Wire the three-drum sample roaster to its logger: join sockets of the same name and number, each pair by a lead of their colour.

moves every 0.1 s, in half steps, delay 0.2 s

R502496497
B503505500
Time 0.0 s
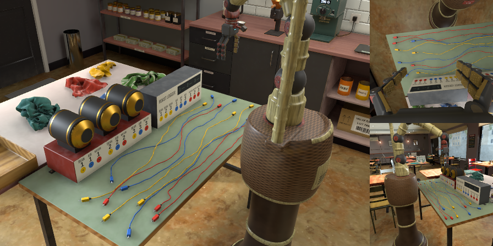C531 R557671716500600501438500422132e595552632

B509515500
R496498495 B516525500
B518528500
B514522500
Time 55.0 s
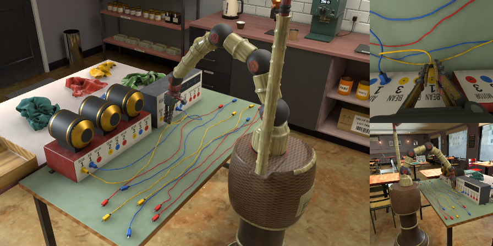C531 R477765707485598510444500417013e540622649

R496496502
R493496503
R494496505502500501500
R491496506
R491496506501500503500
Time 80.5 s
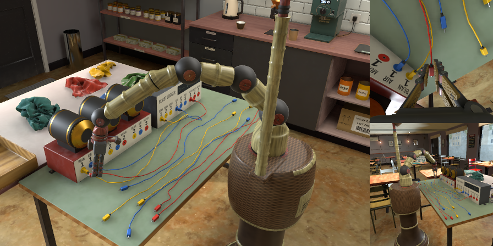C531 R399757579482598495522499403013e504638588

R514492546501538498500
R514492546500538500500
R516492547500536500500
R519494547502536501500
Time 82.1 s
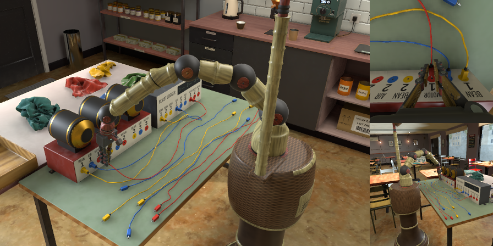C531 R404764606485598510444500417013e503640597

R499498502
R495496504
R492496504499500502500
R493494507501500503500
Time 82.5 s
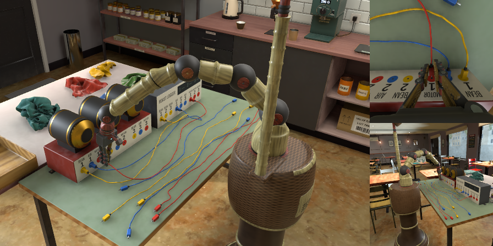C531 R402764607485598510444500417013e503640597

R494496508
R492494509502500504500
R488492511
R482490512503500507500
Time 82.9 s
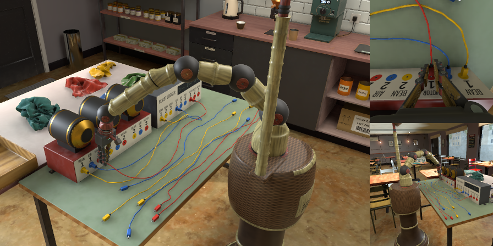C531 R402764607485598511445500417013e502641597

R479490513
R478488514
R474488516504500508500
R470486519
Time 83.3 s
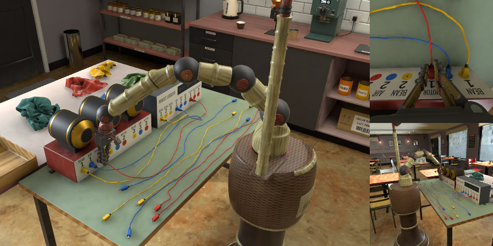C531 R401764608485598511444501417013e501643598

R474486516503500509500
hold
hold
R488490507499500504510
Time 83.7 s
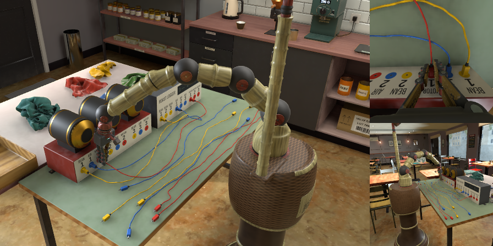C531 R400764609485598511445501417013e500644598

R499496502497500501500
R502496501
hold
hold
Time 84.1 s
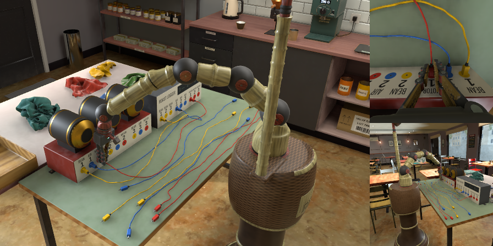C531 R399765610486598509444500417020e500644599

hold
hold
hold
hold
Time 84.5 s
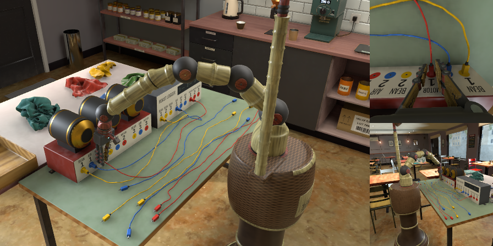C531 R400764609485598510445500417023e501642598

R502498501
hold
R506494499
R513482495
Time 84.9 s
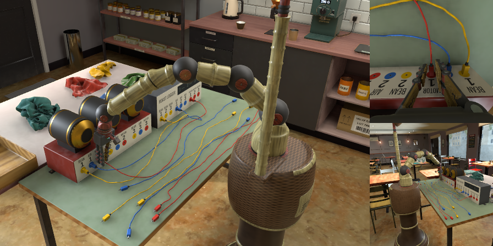C531 R400765609485598510444500417023e501642598

R520468489500498500500
R529454479500490500500
R539454471500480500500
R543468466500470500500
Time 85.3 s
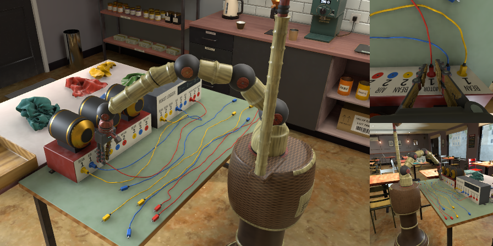C531 R404758606484598509449500414023e505637597

R541488465500464500500
R539504464499464497500
R538508463499464497500
R538504463500464500500
